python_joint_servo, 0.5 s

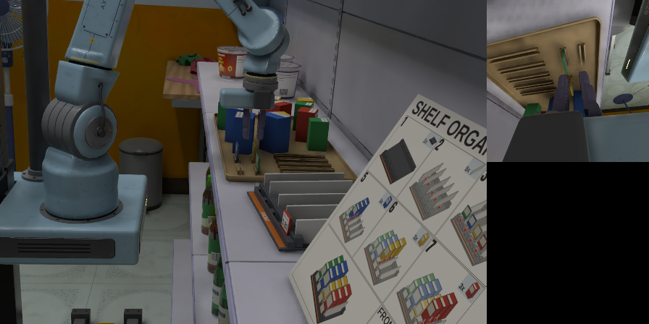R joints -46 13 -57 127 0 55 55, 411 -23 88, 0 0 -100, -100 -1 0, 16. Torso joints 541. Base. Camera 251 -1193 413, 11 94 -31, 99 -10 6
arm.servo_j([-0.802, 0.230, -0.986, 2.208, 0.003, 0.961, 0.952])
arm.gripper.move(0.016)
torso.move(0.541)
base.move(0.000, 0.000, 0.000)

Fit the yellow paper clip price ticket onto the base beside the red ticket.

arm.servo_j([-0.943, 0.310, -0.949, 2.197, 0.107, 0.926, 1.096])
